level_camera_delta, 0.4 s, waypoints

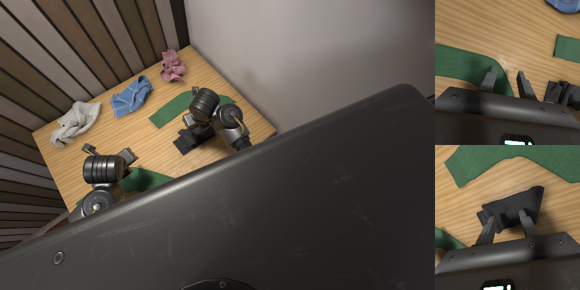R -83 672 356, -22 96 18, 87 11 49, 50. L -327 656 201, -21 91 37, 75 -9 65, 42. Base. Head -24 68. Camera 1573, 0 93 38, 100 0 0

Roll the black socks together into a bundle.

R519499515498509500500 L500500500 B500500500
